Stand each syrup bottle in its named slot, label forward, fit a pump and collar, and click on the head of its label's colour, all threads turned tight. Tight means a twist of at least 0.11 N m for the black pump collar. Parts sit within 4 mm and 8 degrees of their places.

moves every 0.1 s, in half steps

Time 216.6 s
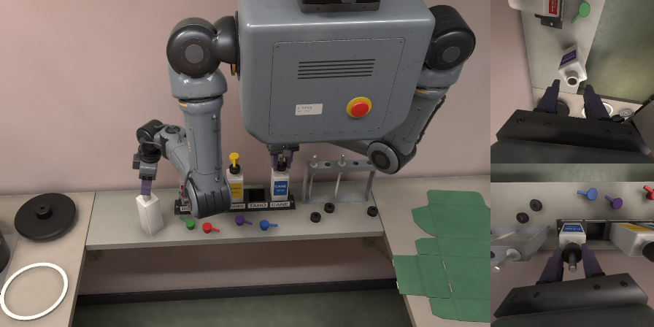C545 R531791539500600500401500486036e593714477 L423785509479598498507500400047e479712437

R498500501500608500500
R498500501500608500500
R497502499501608502500
R497502499501608502500
R498500501500608500500
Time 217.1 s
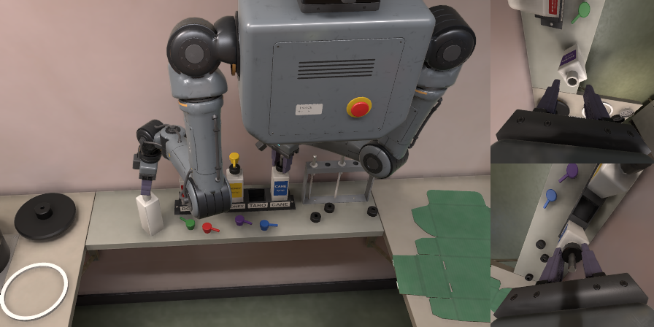C545 R530791539500600500437500578036e586713473 L424785509479598498507500400047e479712437

R498500501500558500512
R498500501500470500500
R500500500500410500500
R500502500501392502500
R500500500501390502500
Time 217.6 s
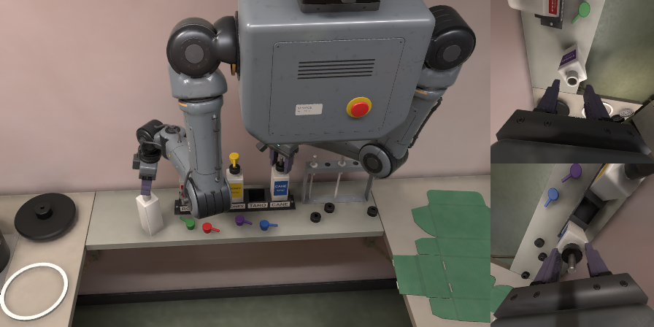C545 R530791539500600500419500558048e588714473 L423785509479598498507500400047e479712437

R501500502500390500500
R501500502500392500500
R500500500500392500500
R502500499500392500500e518498526
R500500500498392501500
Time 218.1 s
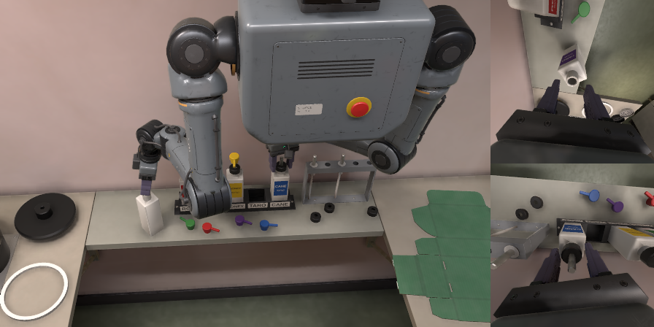C545 R530791539500600500409500459048e594714478 L423785509479598498507500400047e479711437

R500500500498392501500
R498500501500392500500
R500500500500392500460
R500500500498394501460
R500500500498418501460
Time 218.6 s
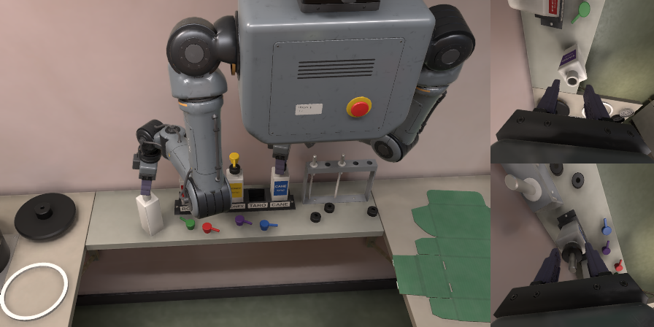C545 R530791539500600500489500401048e597712488 L423785509479598498507500400047e479711437

R500500500500460500500
hold
R499500498500500500460
R500500500
hold
hold
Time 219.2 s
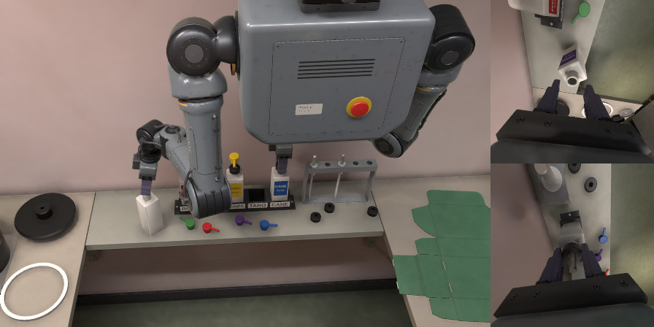C545 R530791539500600500506500400036e597712490 L423785509479598498507500400047e479711437

R500500500500548500500 L494528500
R500500500500594500500 L489554499
R499500498500608500500 L493550498
R498500501500608500500 L494532500500502500460
R497500499500608500500 L496516501500502500460
